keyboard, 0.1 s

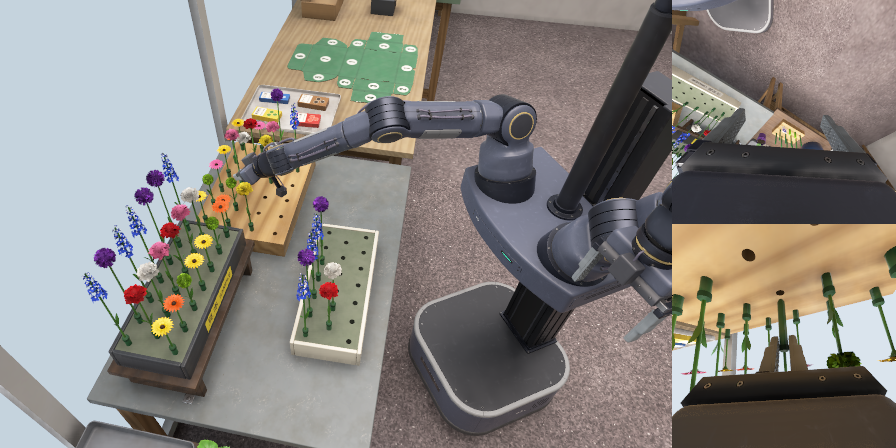R -279 1031 1100, -64 64 42, -55 0 -83, 13. L 436 679 431, -17 98 -7, 37 0 -93, 110. Base. Camera 1914, 1 75 66, 100 -1 0

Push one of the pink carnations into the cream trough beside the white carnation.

R> d8 r9 s7 q3 x1
